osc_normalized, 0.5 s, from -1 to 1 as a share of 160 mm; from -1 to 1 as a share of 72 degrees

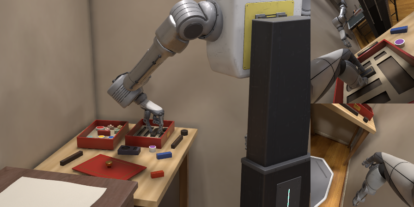R 224 -246 766, -12 -6 -99, 93 35 -13, 104, tips 9 -10 133, 25 112 135, 7 113 135, -11 113 131. L 519 126 831, -2 -2 -100, 71 71 -3, 11, tips 15 -31 134, 17 -67 136, 7 -49 68, -12 -46 60. Base. Camera -1106 1040 1519, 83 -47 -29, -50 -87 -2

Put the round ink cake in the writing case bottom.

[0.000, 0.000, 0.000, 0.000, 0.000, 0.000, -1.00, 0.000, 0.000, 0.000, 0.000, 0.000, 0.000, 0.000, 0.000, 0.000, 0.000, 0.000, 0.000, -0.001, -0.001, 0.206, 0.000, 0.000, 0.000, 0.42, -0.017, 0.089, 0.000, -0.005, -0.102, -0.002, -0.003, 0.012, 0.055, 0.007, 0.008, 0.043, 0.000, 0.000, 0.000]
